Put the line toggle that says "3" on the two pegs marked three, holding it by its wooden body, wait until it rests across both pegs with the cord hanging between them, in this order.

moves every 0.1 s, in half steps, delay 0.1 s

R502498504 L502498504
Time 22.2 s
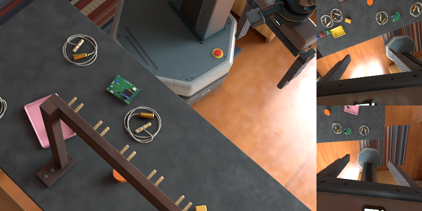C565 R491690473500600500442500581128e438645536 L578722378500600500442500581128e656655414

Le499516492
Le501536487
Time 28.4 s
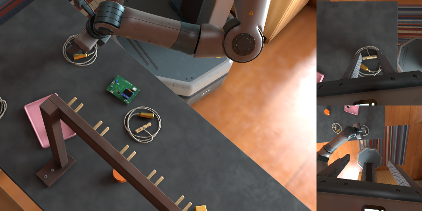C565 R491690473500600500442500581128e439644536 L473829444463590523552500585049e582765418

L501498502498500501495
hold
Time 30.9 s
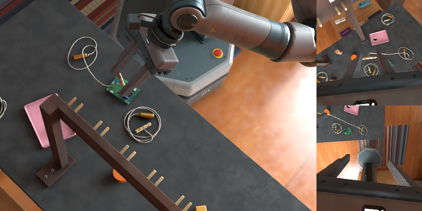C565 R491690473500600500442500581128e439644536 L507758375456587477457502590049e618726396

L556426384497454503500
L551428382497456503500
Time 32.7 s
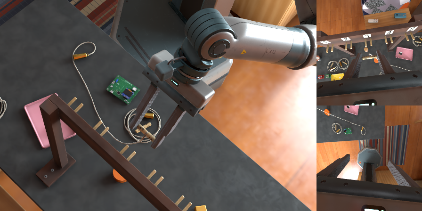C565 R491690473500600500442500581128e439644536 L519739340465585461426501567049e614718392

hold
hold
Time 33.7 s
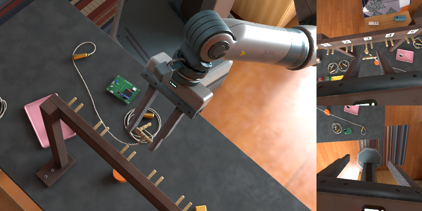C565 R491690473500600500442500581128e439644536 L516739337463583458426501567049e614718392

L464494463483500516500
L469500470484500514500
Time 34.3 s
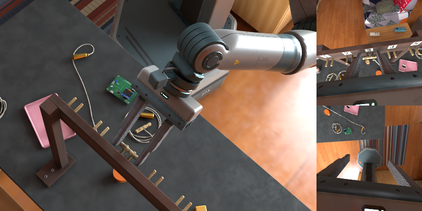C565 R491690473500600500442500581128e439644536 L510739330456575451426500567049e612722393

hold
hold
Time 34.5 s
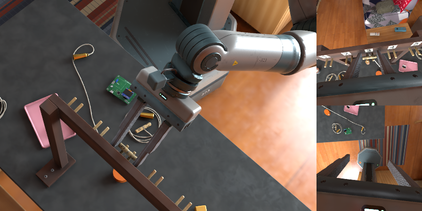C565 R491690473500600500442500581128e439644536 L509740330456575450426500567049e612723393

hold
hold
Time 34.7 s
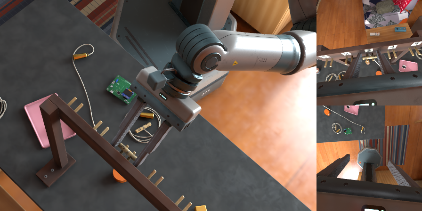C565 R491690473500600500442500581128e439644536 L509740330456575450426500567049e612723393

L502498504500500500517
hold
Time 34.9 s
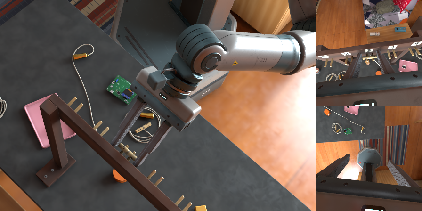C565 R491690473500600500442500581128e439644536 L509740330456575450426500567058e612723393

hold
hold
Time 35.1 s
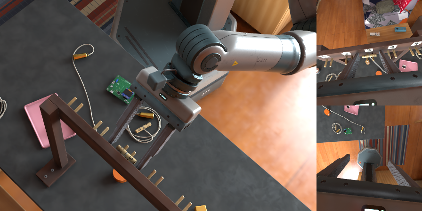C565 R491690473500600500442500581128e439644536 L509740330456575451426500567066e612723393

hold
L507490510
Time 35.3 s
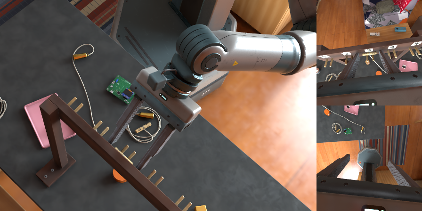C565 R491690473500600500442500581128e439644536 L509740330456575451426500567066e612723393

L516480521
L532468538502500499500
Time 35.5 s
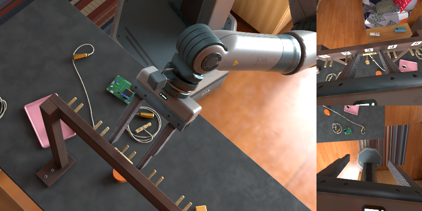C565 R491690473500600500442500581128e439644536 L510740330456575450426500567066e612723393

L548458555507500495500
L564456570512500488500
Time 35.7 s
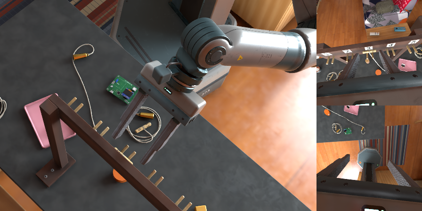C565 R491690473500600500442500581128e439644536 L513736334456575451426500567066e616720393

L570458581519502483500
L569466579519502483500
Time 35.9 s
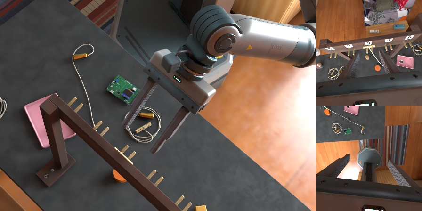C565 R491690473500600500442500581128e439644536 L519733340459579454426500567066e620717393

L561474569518502486500
L544482551513500490500
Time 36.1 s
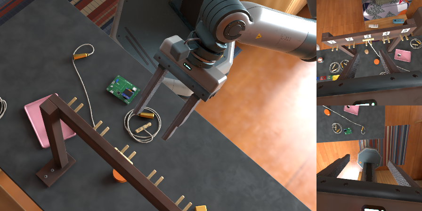C565 R491690473500600500442500581128e439644536 L524731346462583458426500567066e623713393

L526488530
hold
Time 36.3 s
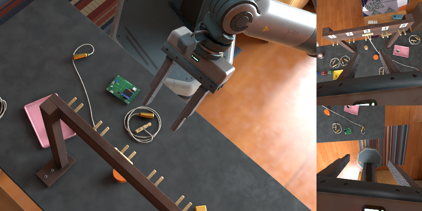C565 R491690473500600500442500581128e439644536 L527730348464584461426500567066e624712393

L503496507
hold
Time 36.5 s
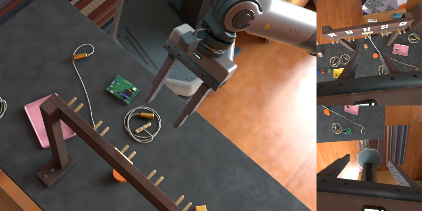C565 R491690473500600500442500581128e439644536 L527730349464585461426500567066e624711393

hold
hold
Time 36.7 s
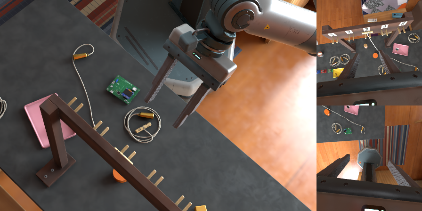C565 R491690473500600500442500581128e439644536 L527730349464585461426500567066e624711393

hold
hold
L501496506
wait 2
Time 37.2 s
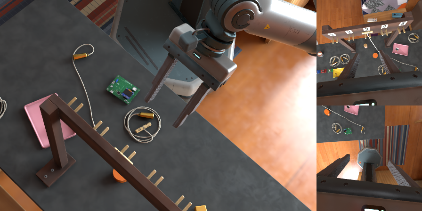C565 R491690473500600500442500581128e439644536 L527729349464585461426500567066e624711393

L502496504
hold
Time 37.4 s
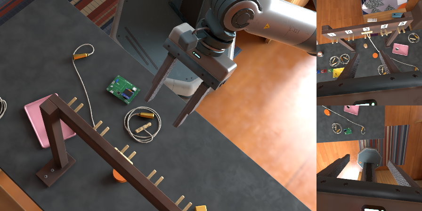C565 R491690473500600500442500581128e439644536 L527729349464585461426500567066e624711393

hold
hold
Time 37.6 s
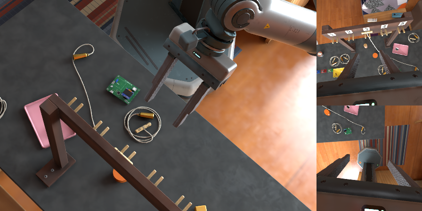C565 R491690473500600500442500581128e439644536 L527729349464585461426500567066e624711393

hold
hold
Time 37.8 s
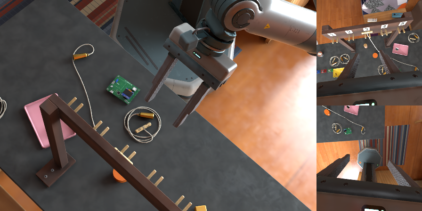C565 R491690473500600500442500581128e439644536 L527729349464585461426500567066e624711393

hold
hold
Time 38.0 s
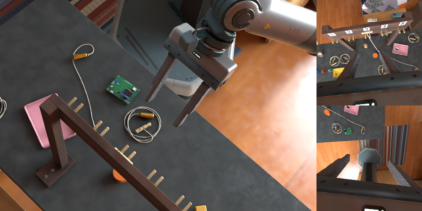C565 R491690473500600500442500581128e439644536 L527729349464585461426500567066e624711393

hold
hold
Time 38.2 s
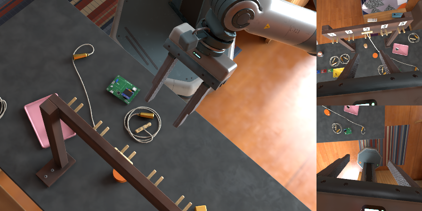C565 R491690473500600500442500581128e439644536 L527729349464585461426500567066e624711393

hold
hold
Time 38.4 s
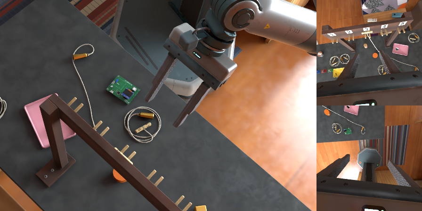C565 R491690473500600500442500581128e439644536 L527729349464585461426500567066e624711393

hold
hold
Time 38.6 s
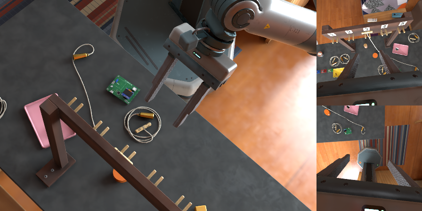C565 R491690473500600500442500581128e439644536 L527729349464585461426500567066e624711393

hold
hold
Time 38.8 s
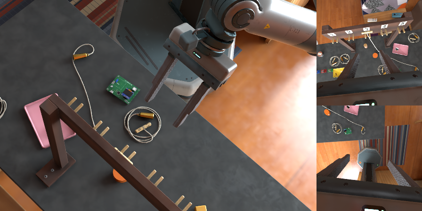C565 R491690473500600500442500581128e439644536 L527729349464585461426500567066e624711393

hold
hold
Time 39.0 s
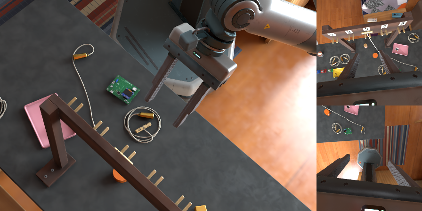C565 R491690473500600500442500581128e439644536 L527729349464585461426500567066e624711393

hold
hold
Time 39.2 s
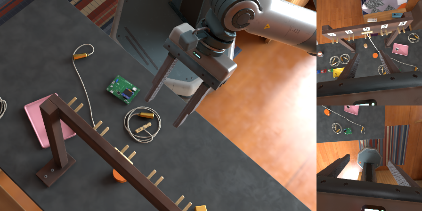C565 R491690473500600500442500581128e439644536 L527729349464585461426500567066e624711393

hold
hold
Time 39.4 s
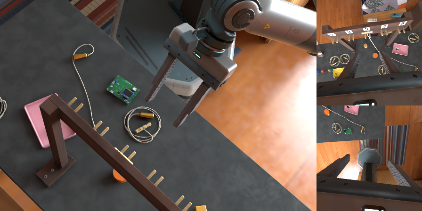C565 R491690473500600500442500581128e439644536 L527729349464585461426500567066e624711393

hold
hold
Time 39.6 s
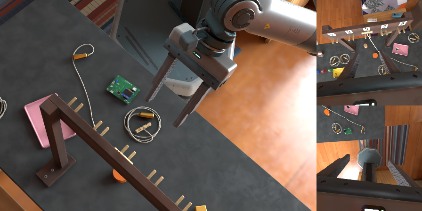C565 R491690473500600500442500581128e439644536 L527729349464585461426500567066e624711393

hold
hold
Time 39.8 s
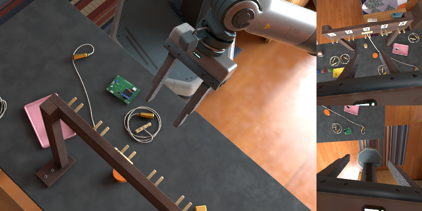C565 R491690473500600500442500581128e439644536 L527729349464585461426500567066e624711393

done
